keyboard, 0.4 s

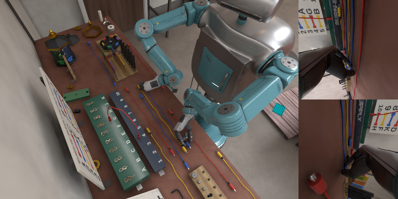R -44 877 696, -42 64 64, -85 -3 -52, 9, tips 15 30 124, 15 63 125, 6 43 74. L 171 878 341, 37 64 -67, 86 3 50, 10, tips 14 -30 124, 15 -65 125, 6 -43 74. Base. Camera 890, -1 83 56, 100 2 0

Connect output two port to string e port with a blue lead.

R> r1 x7 thumb -1 5 0 index -1 -6 0 L> x6 thumb 0 -4 0 index 0 5 0
